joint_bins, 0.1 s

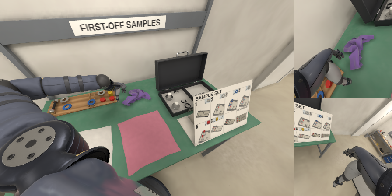R joints 1 77 46 115 84 -103 16, 386 -472 1225, 0 0 -100, 100 0 0, 96, tips 15 -12 123, 21 106 124, 4 106 125, -13 107 122, -28 104 102. L joints 86 93 -103 118 49 -51 60, 454 464 964, 1 0 -100, -95 -32 -1, 78, tips 15 -1 124, 24 -93 125, 7 -94 125, -10 -40 66, -21 -40 59. Torso joints 747. Base. Head 32 46. Camera 119 42 1460, 59 36 -72, 52 -85 0

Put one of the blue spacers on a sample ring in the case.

128 128 128 128 128 128 128 255 128 128 128 128 128 128 128 128 128 128 128 128 128 128 128 126 135 129 125 128 130 131 207 128 128 128 128 128 128 128 128 128 128 128 128 128 128 128 128 128 128 128 128 128
